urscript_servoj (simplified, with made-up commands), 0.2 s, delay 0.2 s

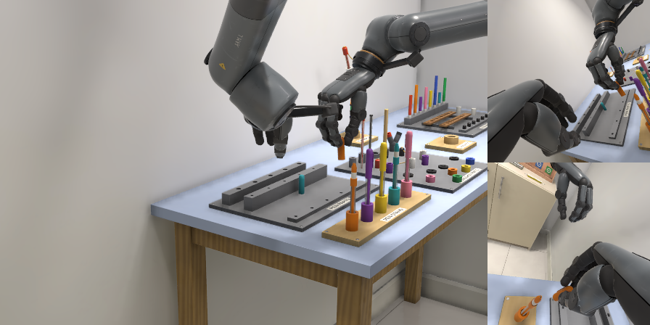R joints 8 48 -47 115 42 -43 -3, 445 -95 179, -1 8 -100, 59 80 6, 7, tips 16 36 123, 25 60 124, 6 59 125, -13 41 63. L joints 49 63 -85 93 -160 -19 -129, 487 87 207, 17 -48 -86, -50 71 -50, 14, tips 17 -32 124, 25 -62 124, 6 -62 125, -14 -63 121. Torso joints 889. Camera -12 1062 491, 48 -83 -28, -87 -50 -1
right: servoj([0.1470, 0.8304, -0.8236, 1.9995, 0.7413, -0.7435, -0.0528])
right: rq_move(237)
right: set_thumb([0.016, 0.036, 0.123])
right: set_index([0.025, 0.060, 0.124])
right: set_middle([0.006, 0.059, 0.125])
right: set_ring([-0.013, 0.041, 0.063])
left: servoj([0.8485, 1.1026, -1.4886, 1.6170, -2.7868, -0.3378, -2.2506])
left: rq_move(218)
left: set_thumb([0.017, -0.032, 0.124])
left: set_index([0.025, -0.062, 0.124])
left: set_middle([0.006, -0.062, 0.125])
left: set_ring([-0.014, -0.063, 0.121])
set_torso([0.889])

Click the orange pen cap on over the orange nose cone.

right: servoj([0.1129, 0.8836, -0.8340, 2.0863, 0.7770, -0.7375, -0.0873])
right: rq_move(255)
right: set_thumb([0.016, 0.039, 0.123])
right: set_index([0.025, 0.059, 0.124])
right: set_middle([0.006, 0.056, 0.124])
right: set_ring([-0.013, 0.041, 0.064])
left: servoj([0.8487, 1.1026, -1.4887, 1.6171, -2.7868, -0.3368, -2.2508])
left: set_thumb([0.017, -0.031, 0.123])
left: set_index([0.025, -0.062, 0.125])
left: set_middle([0.006, -0.063, 0.125])
left: set_ring([-0.014, -0.062, 0.121])
